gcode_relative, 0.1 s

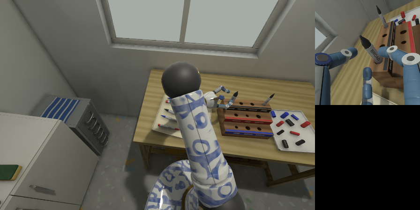R 550 -132 183, 45 -88 -15, -47 -9 -88, 43, tips 0 -29 146, 26 15 146, -25 14 146. Base. Camera 14 161 750, 61 8 -79, 13 -99 0

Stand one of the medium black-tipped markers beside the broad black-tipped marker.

G91 G1 X-4.3 Y5.5 Z0.2 A4.0 B0.1 C-1.9 S42.6
